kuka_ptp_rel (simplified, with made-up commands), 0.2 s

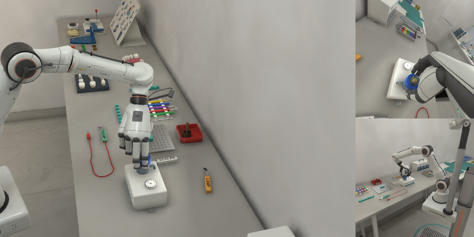R joints 1 29 85 -64 108 96, 596 -130 130, 0 1 -100, -58 -81 -1, 61, tips 21 25 177, 34 108 178, 9 108 178, -14 58 91, -30 56 83. Torso joints 503. Base. Camera 40 -1182 1028, 47 71 -52, 84 -54 3

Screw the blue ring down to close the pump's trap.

PTP_REL {A1 -1.28, A2 -7.49, A3 11.29, A4 0.08, A5 -18.04, A6 -6.17}
SET_ring({ring_x 0.0, ring_y 0.0, ring_z 1.1})
